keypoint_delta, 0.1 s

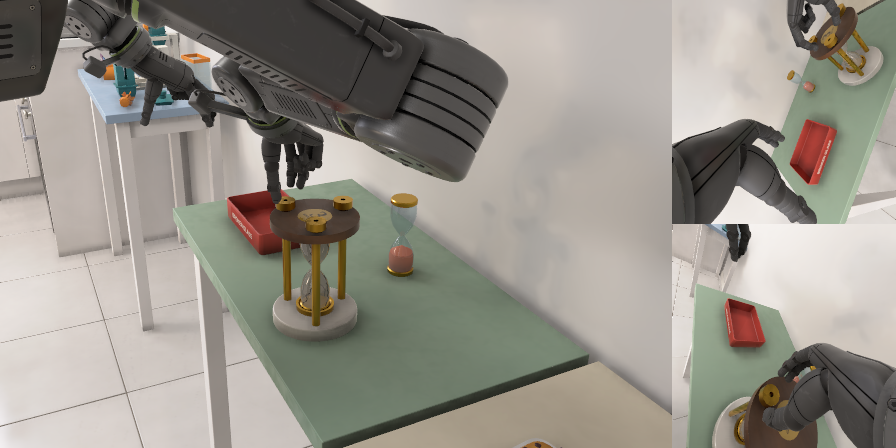R -63 341 841, 0 100 0, 39 0 92, 42, tips 13 13 104, 20 67 105, 5 68 105, -9 34 55, -18 32 50. L -244 304 1027, -3 95 31, -100 0 -9, 81, tips 13 11 103, 20 -89 104, 5 -89 105, -8 -34 56, -18 -32 50. Base. Camera 533, 0 42 91, 100 -1 0

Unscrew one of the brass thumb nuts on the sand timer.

R500500500498500496502500505t500497500i500502500m500501500r500500501l500500500 L500500500t500500500i500500500m500500500r500499499l500500500 B500500500
